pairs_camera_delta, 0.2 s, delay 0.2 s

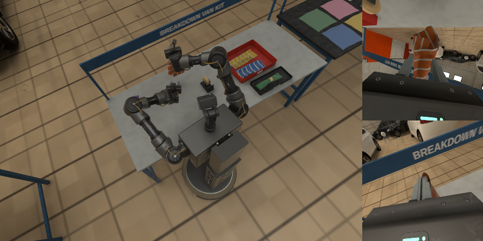R -74 -519 1344, -21 -65 73, 96 -26 4, 2. L -47 -290 1460, 7 -66 75, -100 -1 9, 45. Base. Camera 1407, -9 -45 -89

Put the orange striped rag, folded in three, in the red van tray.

R: position x=+1 y=+0 z=+0 grip=+1 | L: position x=+29 y=-43 z=+5 rotation rx=-0.7 ry=-5.3 rz=-3.3 | base forward=+0 left=+0 turn_left=+0.0
